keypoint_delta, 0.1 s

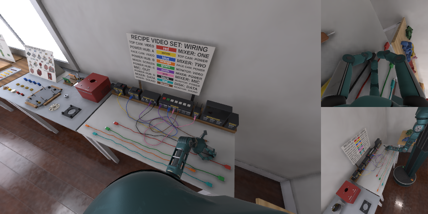R 323 774 259, 79 52 -34, -10 -43 -89, 16, tips 0 -16 152, 14 8 153, -14 8 152. Base. Head -18 50. Camera 794, 0 76 65, 100 0 0

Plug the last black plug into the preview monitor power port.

R500503500500497496501503506t500502500i496497500m501499500 B500500500
